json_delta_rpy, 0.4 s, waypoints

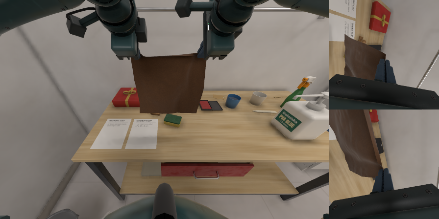R 491 -115 1145, 79 2 -62, 62 2 79, 2. L 492 88 1145, 78 2 -62, 62 1 78, 2. Base. Head 0 38. Camera 116 0 1216, 79 0 -62, 0 -100 0

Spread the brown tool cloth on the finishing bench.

{"right": {"position": {"x": -0.6, "y": -0.4, "z": 0.3}, "grip": 0.03}, "left": {"position": {"x": -0.6, "y": -0.4, "z": 0.4}, "grip": 0.03}, "base": {"forward": -15.3, "left": -64.8, "turn_left": 0.1}}
